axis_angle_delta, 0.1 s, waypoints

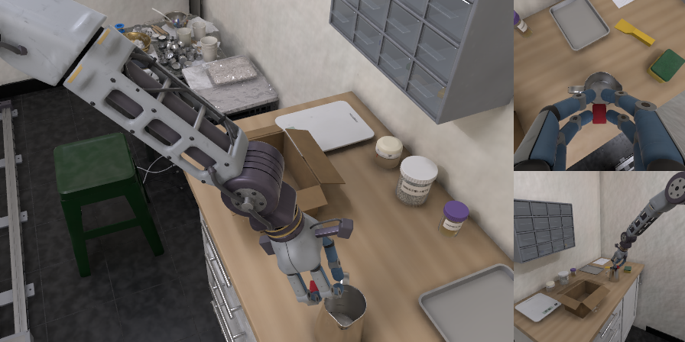R 850 -398 1023, 40 -23 -89, -50 -87 0, 6, tips 18 -12 145, 18 10 144, -18 17 146, -18 -18 146. Camera 586 -759 1701, 27 66 -70, 93 -37 0

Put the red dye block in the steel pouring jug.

position: 3.0 -2.0 -0.5; gripper: 0.0; thumb: 0.0 1.0 -0.5; index: 0.0 -1.4 -0.7; middle: 0.0 -2.2 -1.0; ring: 0.0 2.2 -1.0
